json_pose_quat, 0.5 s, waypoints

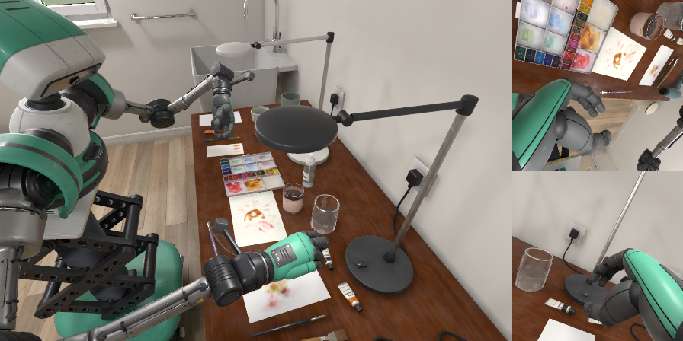R 628 -370 133, 55 30 -78, 82 1 58, 32, tips 15 23 124, 24 70 126, 6 70 125, -10 40 66, -22 39 60. L 491 54 215, -40 -92 -2, -22 8 97, 28, tips 15 -25 124, 24 -68 125, 7 -68 125, -10 -40 66, -21 -39 59. Camera 456 -689 654, 15 76 -64, 98 -21 -3
{"right": {"position": [0.628, -0.370, 0.133], "rotation": [0.110, 0.629, 0.703, 0.313], "gripper": 0.032, "thumb": [0.015, 0.023, 0.124], "index": [0.024, 0.070, 0.126], "middle": [0.006, 0.070, 0.125], "ring": [-0.010, 0.040, 0.066], "little": [-0.022, 0.039, 0.060]}, "left": {"position": [0.491, 0.054, 0.215], "rotation": [0.697, 0.677, -0.228, -0.062], "gripper": 0.028, "thumb": [0.015, -0.025, 0.124], "index": [0.024, -0.068, 0.125], "middle": [0.007, -0.068, 0.125], "ring": [-0.010, -0.040, 0.066], "little": [-0.021, -0.039, 0.059]}}

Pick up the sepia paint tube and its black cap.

{"right": {"position": [0.674, -0.333, 0.108], "rotation": [0.009, 0.695, 0.711, 0.104], "little": [-0.021, 0.039, 0.060]}, "left": {"position": [0.492, 0.054, 0.214], "thumb": [0.015, -0.025, 0.125], "middle": [0.006, -0.067, 0.125]}}
